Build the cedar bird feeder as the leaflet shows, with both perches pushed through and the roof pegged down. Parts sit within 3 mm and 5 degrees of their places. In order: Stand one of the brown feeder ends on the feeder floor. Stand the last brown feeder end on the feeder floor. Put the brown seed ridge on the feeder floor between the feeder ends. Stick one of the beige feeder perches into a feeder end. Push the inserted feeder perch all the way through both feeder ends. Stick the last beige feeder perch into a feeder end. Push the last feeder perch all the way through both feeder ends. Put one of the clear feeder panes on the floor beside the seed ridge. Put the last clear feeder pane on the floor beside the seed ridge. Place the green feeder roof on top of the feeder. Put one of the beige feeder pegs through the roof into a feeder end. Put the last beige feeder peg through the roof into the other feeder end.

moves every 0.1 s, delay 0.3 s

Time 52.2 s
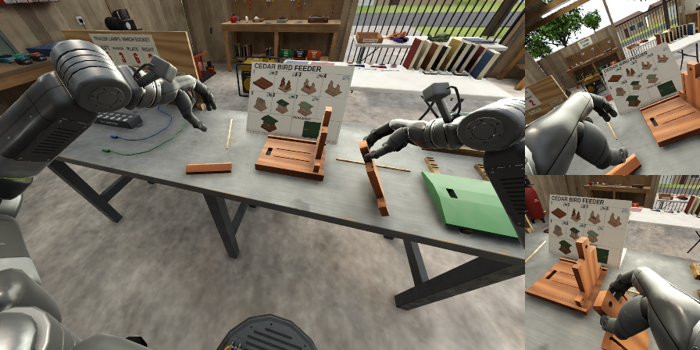C545 R571572353443580516528500596032t515524624i524570625m506570625r490543556l478542551e617579262 L464550362534590528484535408054t515488624i524419625m506419626r490460566l478461559e381553295 E516540

R502484498505500518500
R502484498505500518500
R501485498505500517500
R501486499505500516500
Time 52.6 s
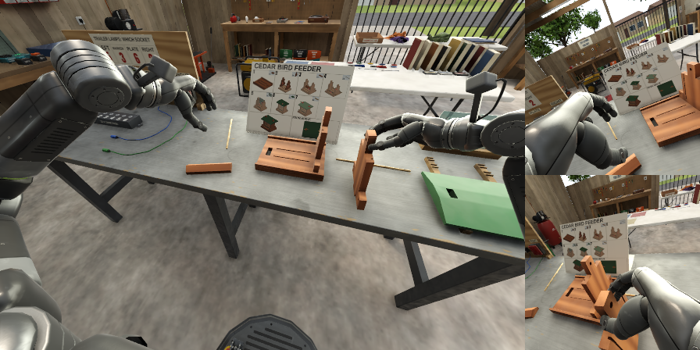C545 R571565353425562522528500596032t515524624i524570625m506570625r490543556l478542551e617584259 L464550362534590528484535408054t515488624i524419625m506419626r490460566l478461559e381553295 E516540

R501487499504500515500
R501491499503500510500
hold
hold
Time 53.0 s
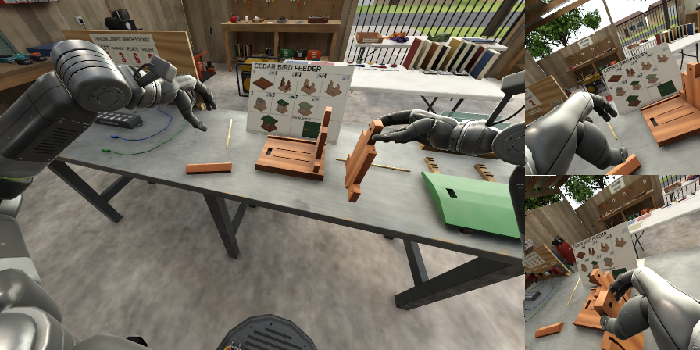C545 R571558353412540525528500596032t515524624i524570625m506570625r490543556l478542551e616589256 L464550362534590528484535408054t515488624i524419625m506419626r490460566l478461559e381553295 E516540

hold
hold
hold
hold
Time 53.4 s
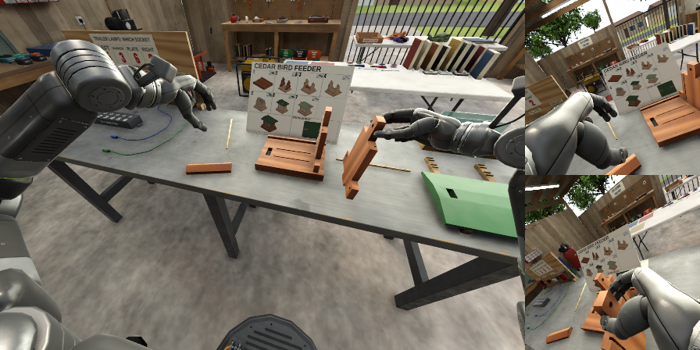C545 R571557353410535526528500596032t515524624i524570625m506570625r490543556l478542551e615591256 L464550362534590528484535408054t515488624i524419625m506419626r490460566l478461559e381553295 E516540

hold
R496483497
R491467496
R485459494
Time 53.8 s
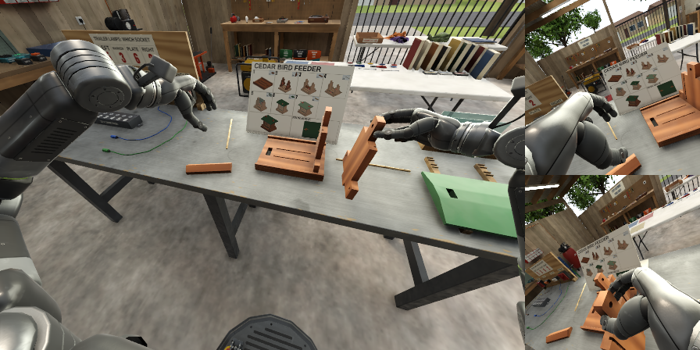C545 R571557353410535526528500596032t515524624i524570625m506570625r490543556l478542551e614591256 L464550362534590528484535408054t515488624i524419625m506419626r490460566l478461559e381553295 E516540

R479464492500500499500
R469469488
R460475486500500499500
R452482483
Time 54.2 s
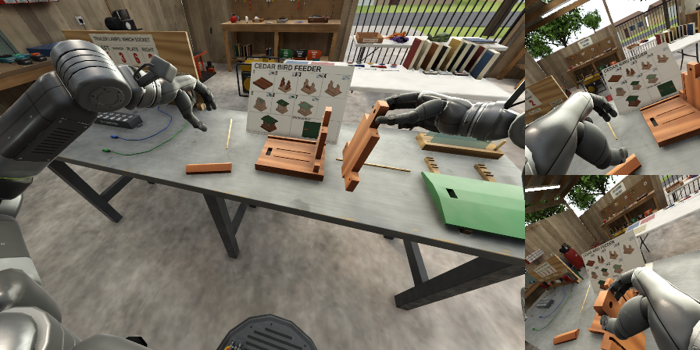C545 R566545351410535526528500596032t515524624i524571625m506570625r490543556l478542551e615586260 L464550362534590528484535408054t515488624i524419625m506419626r490460566l478461559e381553295 E516540

R448488482500500499500
R447493482
R446496483500500499500
R447498487
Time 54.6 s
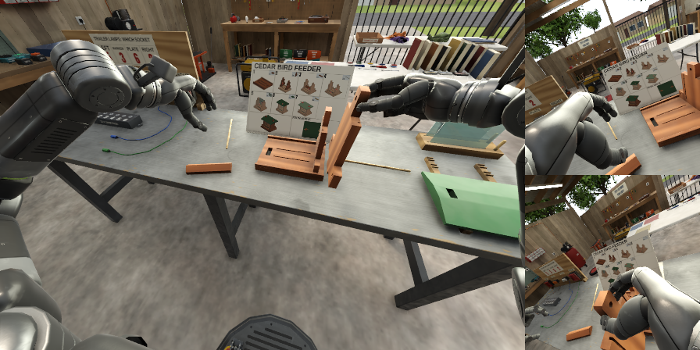C545 R549536346410536526528500596032t515524624i524571625m506570625r490543556l478542551e613581266 L464550362534590528484535408054t515488624i524419625m506419626r490460566l478461559e381553295 E516540

R447498492500500499500
R452498500
R457498508500500499500
R465499519
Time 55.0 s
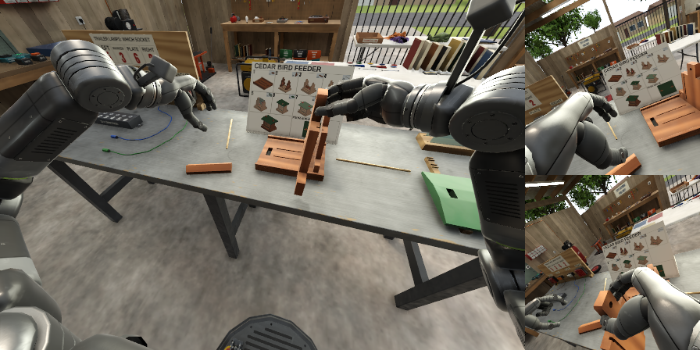C545 R530535341411537526528499596032t515524624i524570625m506570625r490543556l478542551e606580275 L464550362534590528484535408054t515488624i524419625m506419626r490460566l478461559e381553295 E516540

R473498528
R481499538500500499500e485483514
R487498546e492474512
R495498551e497469511
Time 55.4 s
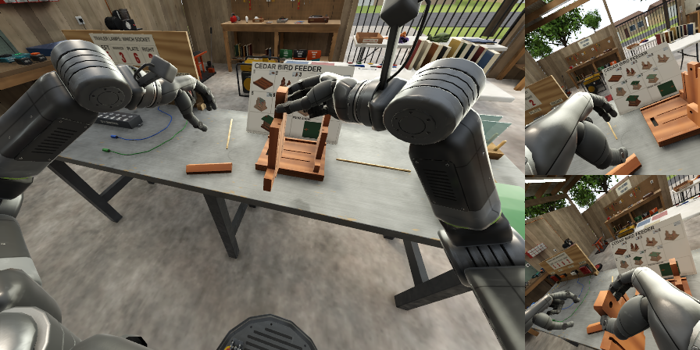C545 R510535346412539526528499596032t515524624i524570625m506570625r490543556l478542551e594577284 L465550362534590528484535407054t515488624i524419625m506419626r490460566l478461559e382553295 E516540

R500499554501501499500e491473511
R504500556e483479512
R504500556
R504504555500501500500
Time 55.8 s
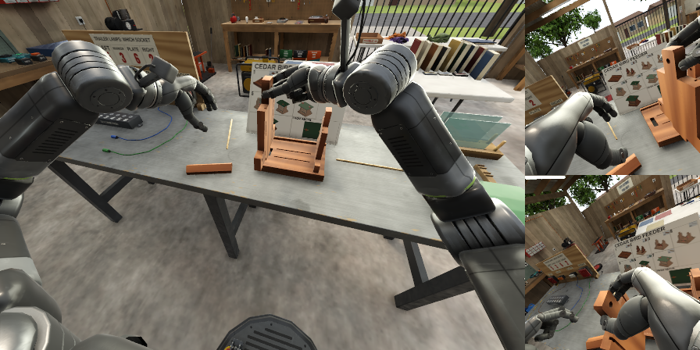C545 R505535365412540525527499596032t515524624i524570625m506570625r490543556l478542551e589568290 L465550362534590528484535407054t515488624i524419625m506419626r490460566l478461559e382553295 E516540

R504506550500501499500
R504511541
R504516531
R504527520501501500500e490502503
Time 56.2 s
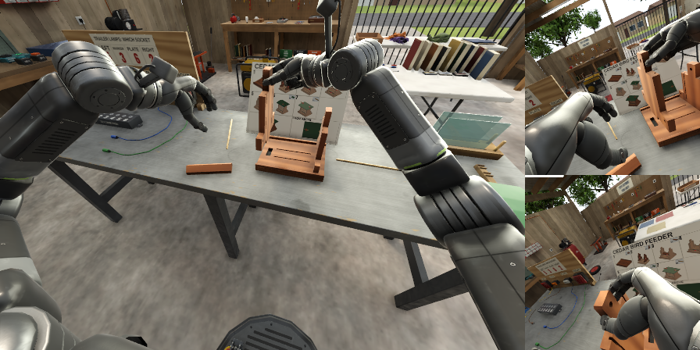C545 R505537385413541526528499596032t515524624i524570625m506570625r490543556l478542551e580561295 L465551362534590528484535407054t515488624i524419625m506419626r490460566l478461559e381553295 E516540

R503536512e499508500
R503541506
R502538501
R502524499
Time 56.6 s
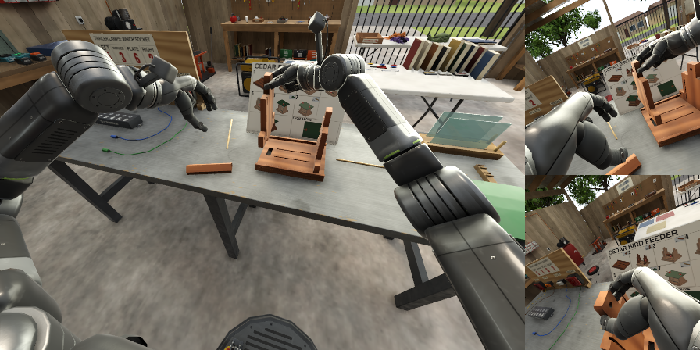C545 R506547400413542526528498596032t515524624i524570625m506570625r490543556l478542551e572558297 L465550362534590528484535407054t515488624i524419625m506419626r490460566l478461559e382553295 E516540

R501508498
hold
Rm500492497
R501498499
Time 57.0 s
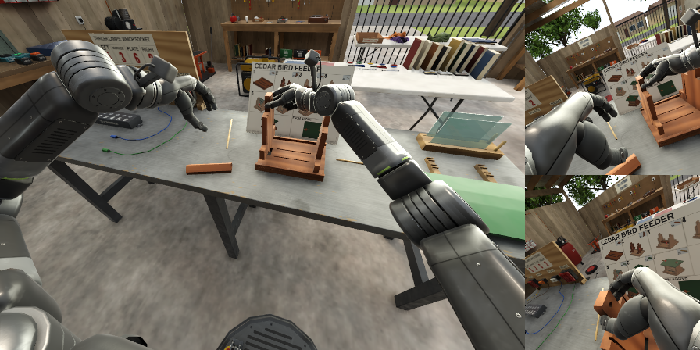C545 R507560401413542527528498596032t515524624i524570625m506570625r490543556l478542551e573565296 L465550362534590528484535407054t515488624i524419625m506419626r490460566l478461559e381553295 E516540

hold
R502500499500501499500
R503505499499501497500
R504507499
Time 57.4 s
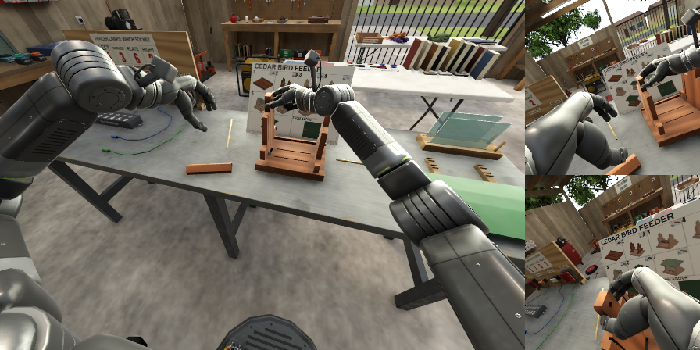C545 R507560401413542527528498596031t515524624i524570625m506570625r490543556l478542551e573565296 L465550362534590528484535408054t515488624i524419625m506419626r490460566l478461559e382553295 E516540

hold
hold
hold
hold
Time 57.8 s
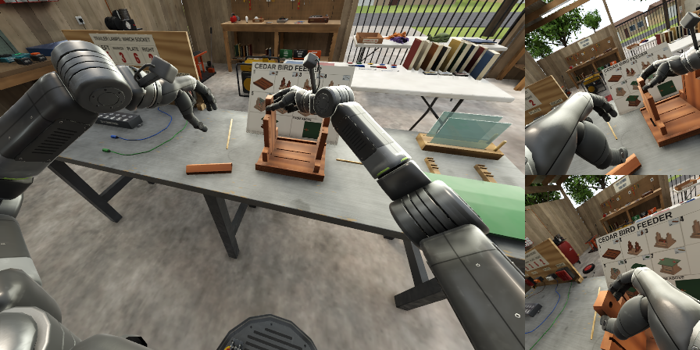C545 R507562402415545527529498596031t515524624i524570625m506570625r490543556l478542551e573565296 L465550362534590528484535407054t515488624i524419625m506419626r490460566l478461559e382553295 E516540

hold
hold
R501498498
hold
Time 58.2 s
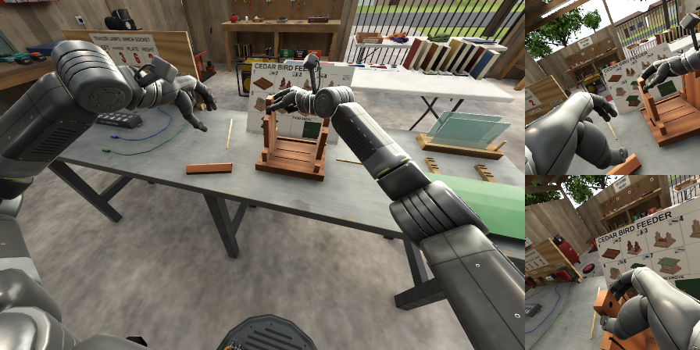C545 R508562402415545527529498596031t515524624i524570625m506570625r490543556l478542551e573565296 L465550362534590528484535408054t515488624i524419625m506419626r490460566l478461559e382553295 E516540

hold
hold
R501499499501500501500
R501500499501499501500
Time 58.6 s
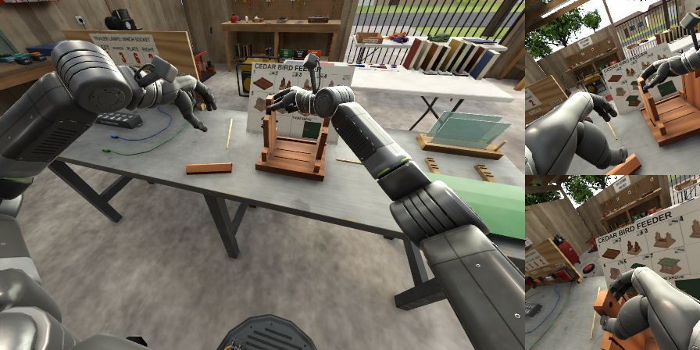C545 R508562401415545527529498596031t515524624i524570625m506570625r490543556l478542551e573565296 L465550362534590528484535408054t515488624i524419625m506419626r490460566l478461559e382553295 E516540

R501501499501499501500
R500502498
R500503498
R501503498
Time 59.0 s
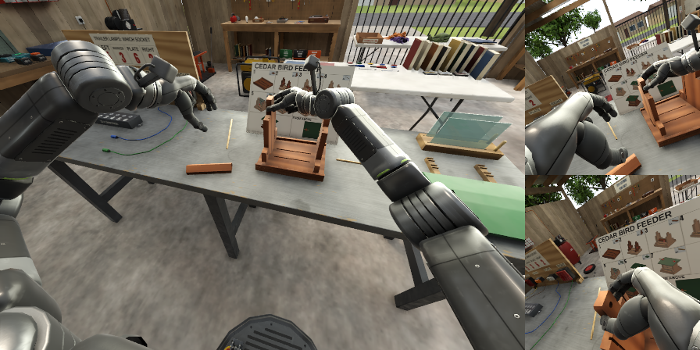C545 R508563402414544527529498596031t515524624i524570625m506570625r490543556l478542551e573566296 L465550362534590528484535408054t515488624i524419625m506419626r490460566l478461559e382553295 E516540

hold
hold
hold
R500498499
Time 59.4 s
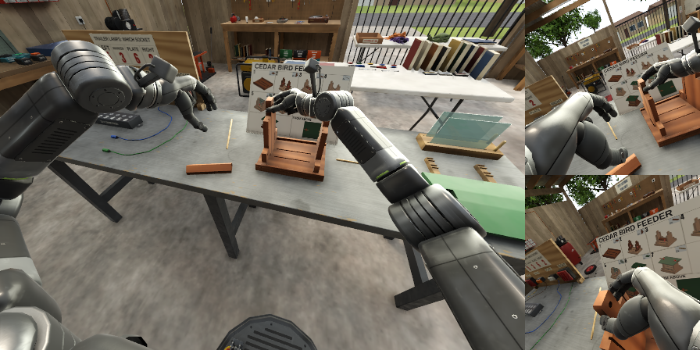C545 R508564402414543527528497596031t516524624i524570625m506570625r490543556l478542551e573567296 L465550362534590528484535408054t515488624i524419625m506419626r490460566l478461559e382553295 E516540

R500495499499499501500
R500497498
R500499498
R501502498
R501502498
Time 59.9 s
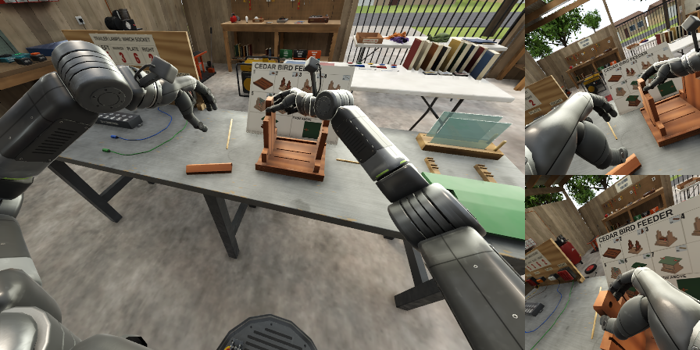C545 R507563402414543526528498596031t515524624i524570625m506570625r490543556l478542551e573566296 L465550362534590528484535407054t515488624i524419625m506419626r490460566l478461559e382553295 E516540

R501502499
R501502499
hold
hold
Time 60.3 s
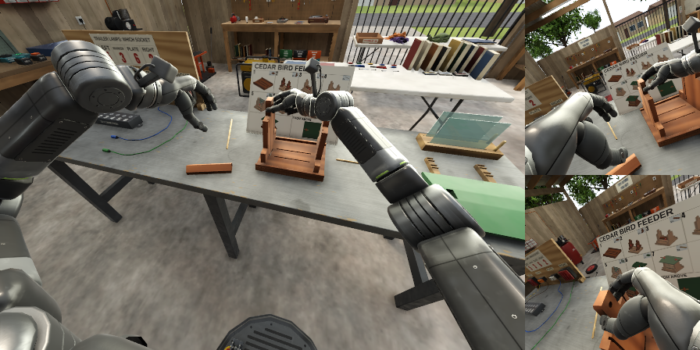C545 R507564402413542526528498596031t516524624i524570625m506570625r490543556l478542551e573567296 L465550362534590528484535408054t515488624i524419625m506419626r490460566l478461559e382553295 E516540

R501497500t499512498
R501494500500500499500
R501494499
R501495498
hold
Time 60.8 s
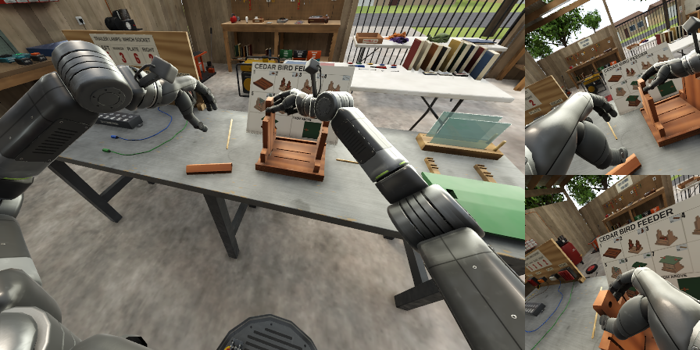C545 R507563402413543526528498596031t516524624i524570625m506570625r490543556l478542551e572567296 L465550362534590528484535408054t515488624i524419625m506419626r490460566l478461559e382553295 E516540

hold
R501498498499500501500
R501498499498499501500
hold
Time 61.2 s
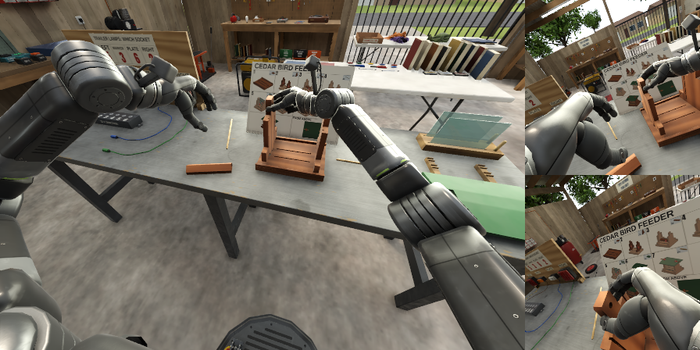C545 R507563402414543526527498596032t515523625i524570625m506570625r490543556l478542551e572566296 L465550362534590528484535407054t515488624i524419625m506419626r490460566l478461559e382553295 E516540

R500498498
hold
R501498498t501513497
hold
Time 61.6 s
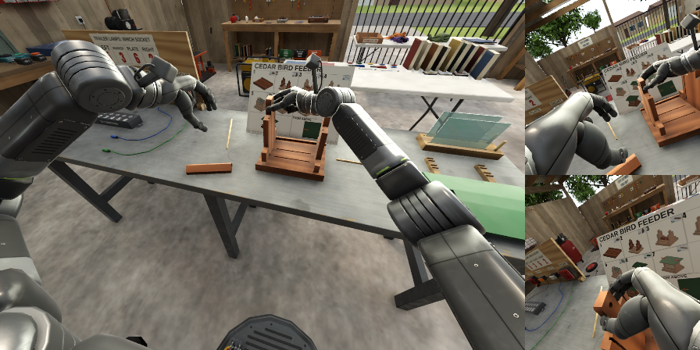C545 R507562402413543524527500596032t515523625i524570625m506570625r490543556l478542551e572565296 L465550362534590528484535408054t515488624i524419625m506419626r490460566l478461559e382553295 E516540

hold
R501498498500501500500
R501499499
R501501499
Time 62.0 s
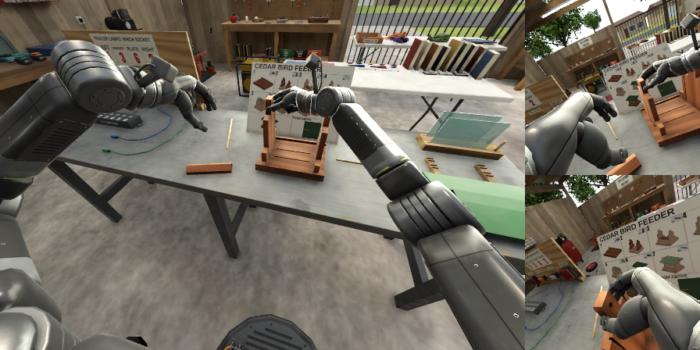C545 R507562402413543524527500596032t515523624i524570625m506570625r490543556l478542551e572565296 L465550362534590528484535408054t515488624i524419625m506419626r490460566l478461559e382553295 E516540

R501502498
R501503498
R501503498
hold
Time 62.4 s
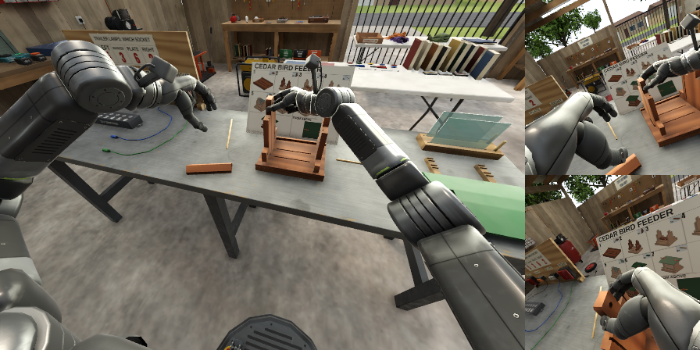C545 R508563402413543525528500596032t515523624i524570625m506570625r490543556l478542551e572566296 L465550362534590528484535408054t515488624i524419625m506419626r490460566l478461559e382553295 E516540

hold
hold
R501502499
R501505499
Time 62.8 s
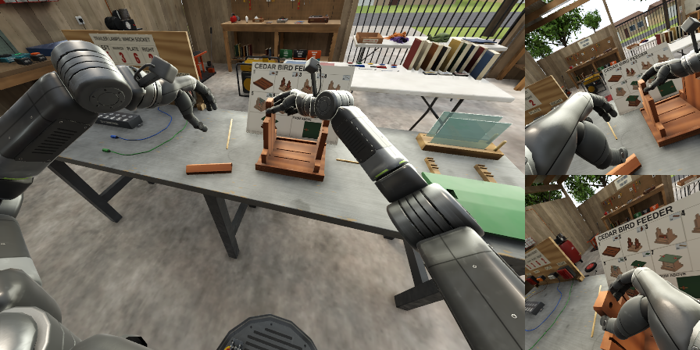C545 R507564402413543525527500596031t515523624i524570625m506570625r490543556l478542551e572567296 L465550362534590528484535407054t515488624i524419625m506419626r490460566l478461559e382553295 E516540

R500507498
R500505498t502513497
R501503498500501500500
hold
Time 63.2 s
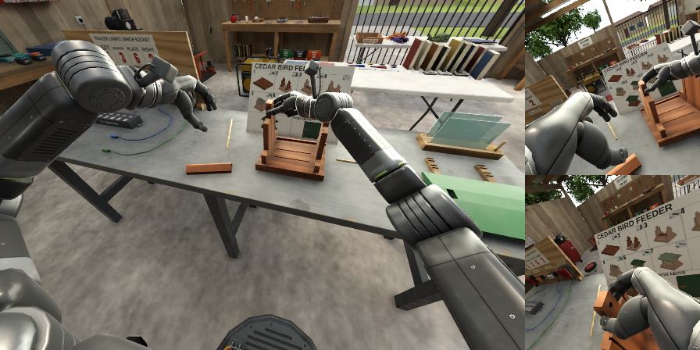C545 R508566402413543525528500596031t515523624i524570625m506570625r490543556l478542551e572567296 L465550362534590528484535408054t515488624i524419625m506419626r490460566l478461559e382553295 E516540

hold
hold
R500500499t501510498i499496499m499495499
Rt500503500i500499500m500498500
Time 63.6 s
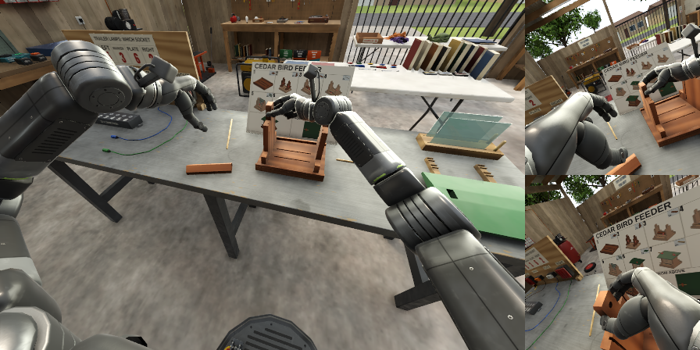C545 R508567402413543526528500596031t515523624i524570625m506570625r490543556l478542551e572569295 L465550362534590528484535408054t515488624i524419625m506419626r490460566l478461559e382553295 E516540

Rt500499500i500501500m500501500
Rt500499500i500501500m500501500
Rt500498500i500502500m500502500
Rt500498500i500503500m500502500
Rt500494500i500506500m500506500r500499502l500499501
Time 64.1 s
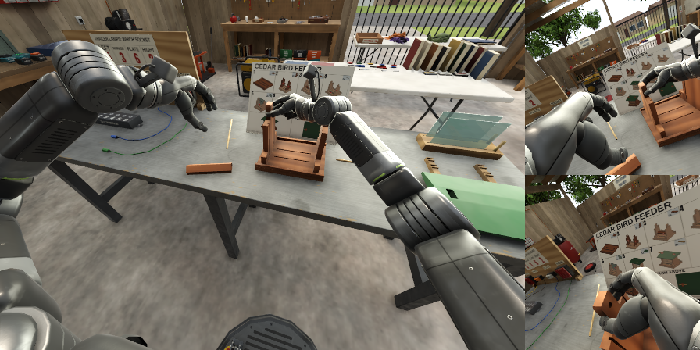C545 R507568402413543526528500596033t516522625i524571626m506570625r490543556l478542551e572569296 L465550362534590528484535408054t515488624i524419625m506419626r490460566l478461559e382553295 E516540

Rt500491500i500509500m500509500r500497503
Rr500498506l501498505
Rt500496500r500499504l501499503
Rr500500503l501499506
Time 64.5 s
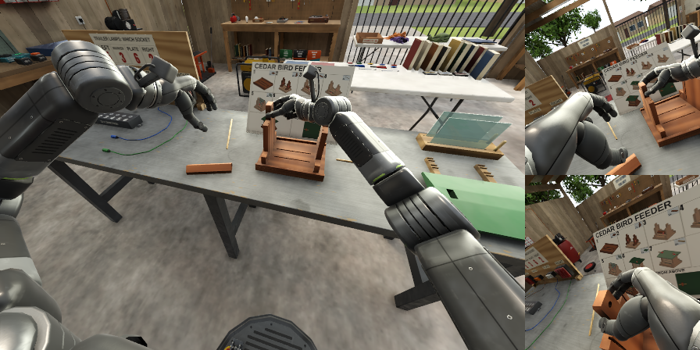C545 R507568402414543525528500596042t515518625i524575626m506575625r490542556l478541551e572569295 L465550362534590528484535407054t515488624i524419625m506419626r490460566l478461559e382553295 E516540

Rr500501504
Rl500499504
Rr500501503l500500502
Rr500500502
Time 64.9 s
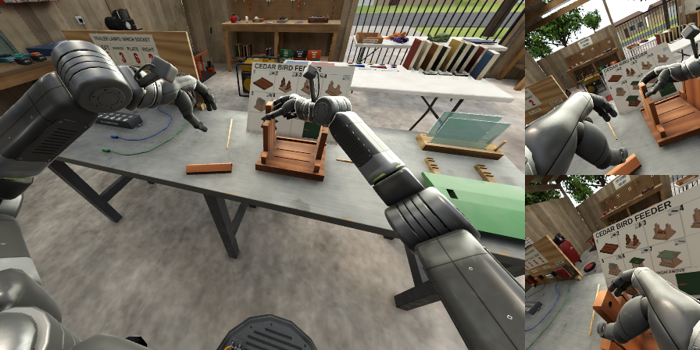C545 R507568402413543526528500596054t515512625i524581625m506581625r490540562l479540556e572569295 L465550362534590528484535408054t515488624i524419625m506419626r490460566l478461559e382553295 E516540

hold
Rr500499501
R502497498 L500500500t500502500i500497500m500498500
R508490496 L496510504498498503500t500504500i500495500m500496500
R515482494e514492499 L492522510495496505500
R520475492 L489533515493495507500e503503503
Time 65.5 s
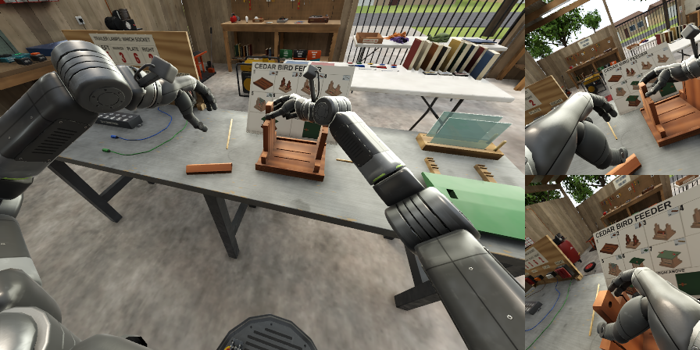C545 R507568402413543526528500596054t515512625i524581625m506581625r490540566l478539559e572569295 L465550362534590528484535408054t515488624i524419625m506419626r490460566l478461559e382553295 E516540

R521471492 L486539518492494508500
R514466494 L484542519492493509500
R506462496 L484543518491492509500
R501454498 L484543519491492509500
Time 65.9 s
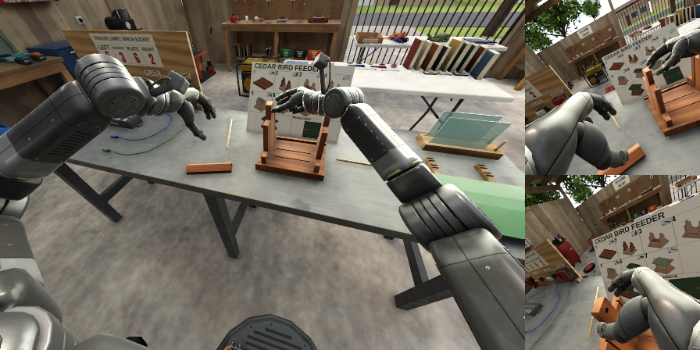C545 R512562400414543526529500596054t515512625i524581625m506581625r490540566l478539559e577566295 L461559366528593523486528405061t515491624i524415625m506415626r490460566l478461559e382554296 E516540

R501447498 L485544519491493509500
R501446498 L486544517491493509500
R501447498 L488544515492493509500
R500453498 L492540511494495507500
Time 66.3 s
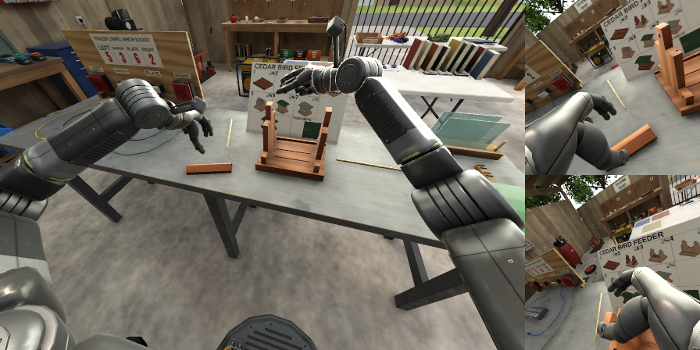C545 R516547399413543526528500596054t515512625i524581625m506581625r490540566l478539559e578558296 L454577374514598513494514401062t515491624i524415625m506415626r490460566l478461559e385558299 E516540

R500461498 L494533507496496504500e506507505
R501477498 L497519503498498502500
R501490498
hold
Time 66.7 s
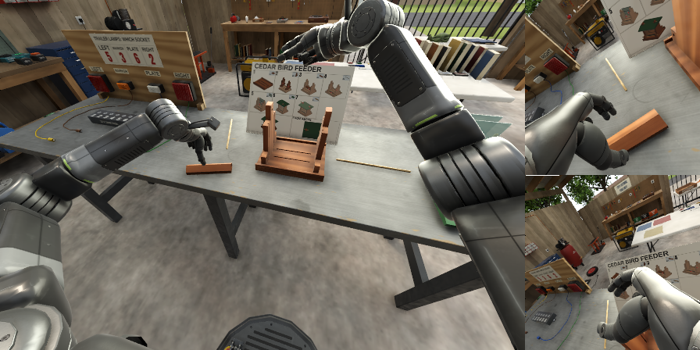C545 R516524399413543525528500596054t515512625i524581625m506581625r490540566l478539559e574544297 L448597380501600501502501400062t515491624i524415625m506415626r490460566l478461559e389563303 E516540

hold
hold
hold
hold
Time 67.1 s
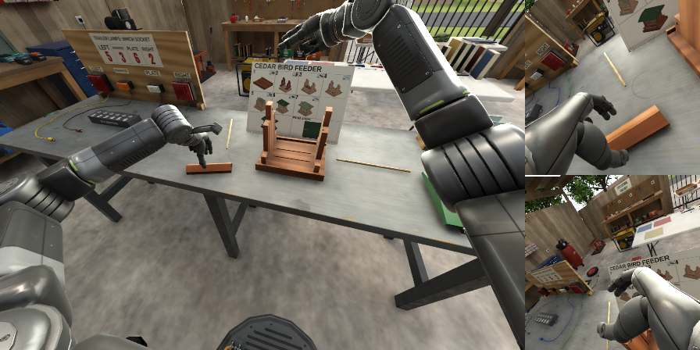C545 R516520399413543525528500596054t515512625i524581625m506581625r490540566l478539559e572540297 L447601381500600500503500400062t515491624i524415625m506415626r490460566l478461559e390563303 E516540

R501500499
hold
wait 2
L501507499
L501515499500500501500
